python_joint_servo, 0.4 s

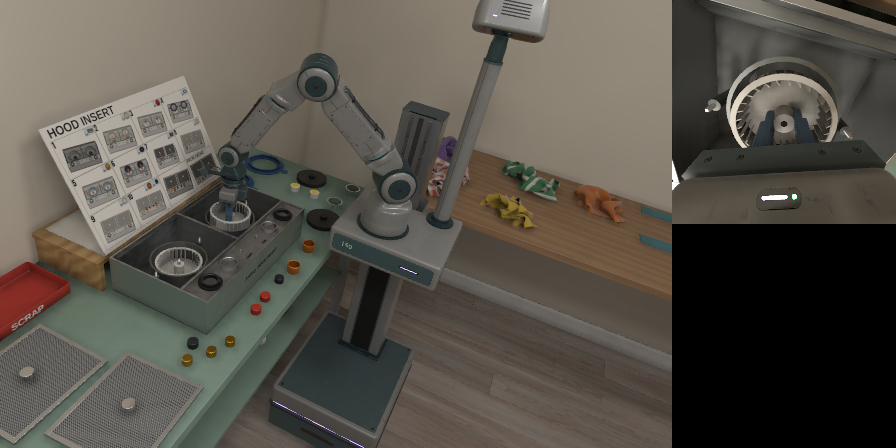R joints 57 39 -15 112 18 32 -12, 231 -441 913, 0 0 -100, -95 -32 0, 25. Torso joints 591. Base. Camera 1362 277 1834, -79 -26 -56, -41 90 16
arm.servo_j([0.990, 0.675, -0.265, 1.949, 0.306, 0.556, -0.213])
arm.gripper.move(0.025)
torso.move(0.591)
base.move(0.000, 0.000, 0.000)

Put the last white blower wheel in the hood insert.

arm.servo_j([0.997, 0.696, -0.255, 1.948, 0.314, 0.536, -0.219])
arm.gripper.move(0.000)
